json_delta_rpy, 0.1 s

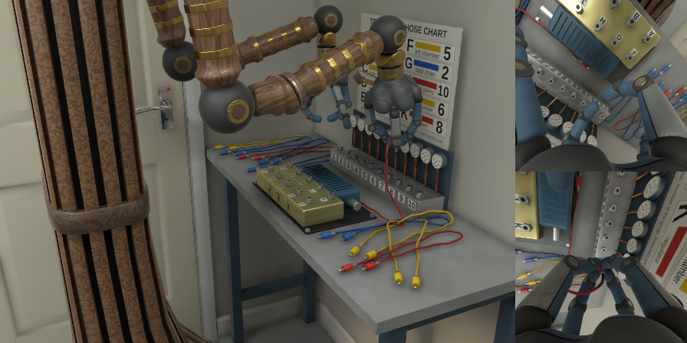R 609 -159 1041, 26 13 -95, 82 -55 15, 8, tips 0 -13 178, 14 0 179, 0 14 179, -14 0 179. L 548 96 1027, -7 -10 -99, -99 10 6, 17, tips 0 18 162, 145 0 158, 0 -19 163, -146 0 157. Camera -202 -1204 1485, 35 86 -38, 92 -39 -3

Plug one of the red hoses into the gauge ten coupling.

{"right": {"position": {"x": 9.6, "y": -10.6, "z": -5.1}, "rotation": {"roll": -1.4, "pitch": 1.6, "yaw": -3.2}, "grip": 0.00}, "left": {"position": {"x": 3.2, "y": 4.6, "z": -3.0}, "rotation": {"roll": 3.7, "pitch": -0.5, "yaw": 0.7}}}
